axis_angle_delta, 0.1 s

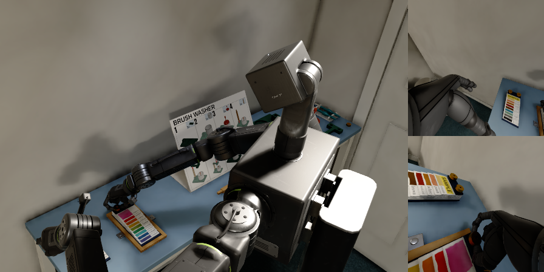R 617 -54 41, 0 0 -100, 96 26 0, 4, tips 5 27 91, 24 51 92, 5 36 59, -8 33 54, -18 34 48. L 461 303 331, 17 -56 -81, -84 -51 18, 81, tips 12 11 103, 20 -89 104, 5 -90 106, -8 -34 55, -18 -33 50. Base. Camera -125 761 1157, 37 -72 -58, -86 -51 8

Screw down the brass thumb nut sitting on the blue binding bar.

right position: 0.0 0.0 0.0; gripper: 0.0; thumb: 0.8 0.5 -0.2; index: -0.5 -0.5 -0.3; middle: 0.0 0.0 0.0; ring: 0.0 0.0 -0.1; little: 0.0 0.0 0.0
left position: 0.0 0.0 0.0; thumb: 0.0 -0.1 0.0; index: 0.0 0.0 0.0; middle: 0.0 0.0 0.0; ring: 0.0 0.0 0.0; little: 0.0 0.0 0.0
base: 0.0 0.0 0.0
